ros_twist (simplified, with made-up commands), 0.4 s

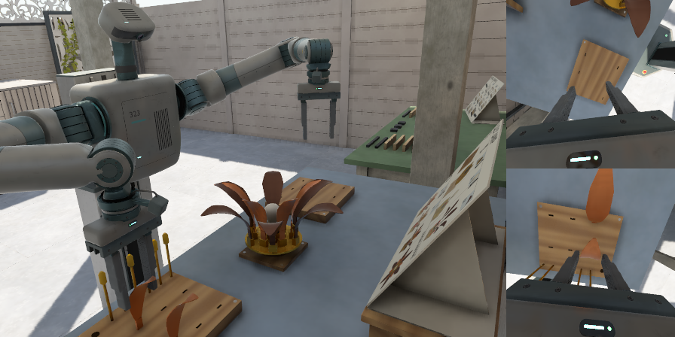R 502 -411 125, 0 0 -100, 0 -100 0, 54. L 536 326 247, 0 0 -100, -87 -50 0, 73. Base. Camera 1031 -770 578, -53 77 -34, 83 55 -5

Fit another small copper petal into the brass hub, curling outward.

right_twist: {linear: {x: 0.000, y: 0.002, z: 0.000}, angular: {x: 0.00, y: 0.00, z: 0.00}}
right_gripper: {position: 0.054}
left_twist: {linear: {x: 0.000, y: 0.000, z: 0.000}, angular: {x: 0.00, y: 0.00, z: 0.00}}
left_gripper: {position: 0.073}
cmd_vel: {linear: {x: 0.000, y: 0.000}, angular: {z: 0.000}}
